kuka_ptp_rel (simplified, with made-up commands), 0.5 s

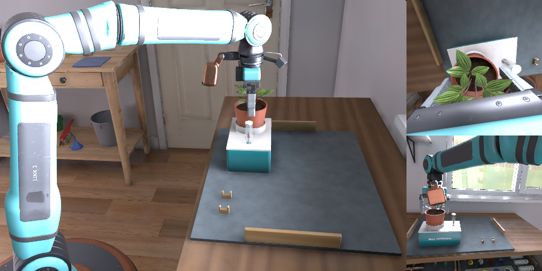R joints -46 8 92 0 81 -149, 530 483 170, -1 0 -100, 26 -97 0, 110. Camera 779 -525 633, -33 81 -48, 94 35 -6

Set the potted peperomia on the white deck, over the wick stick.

PTP_REL {A1 0.03, A2 -0.14, A3 -7.47, A4 0.00, A5 7.61, A6 0.00}
